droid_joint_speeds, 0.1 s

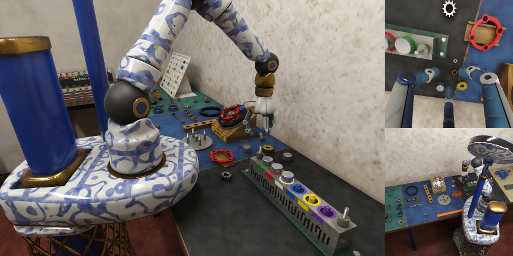R joints -48 35 -27 106 21 45 -79, 462 204 135, -1 -1 -100, 1 100 -1, 44, tips 0 -30 147, 26 15 146, -26 15 146. Torso joints 578. Base. Camera 216 -542 509, 0 91 -41, 100 -2 -4

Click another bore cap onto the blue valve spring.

[-0.23, 0.47, 0.21, -0.37, 0.10, -0.11, 0.42, 0.69, 0.000, 0.000, 0.000, 0.000, 0.000, 0.000, 0.000, 0.000, 0.000, 0.000, 0.000, 0.000, 0.00]
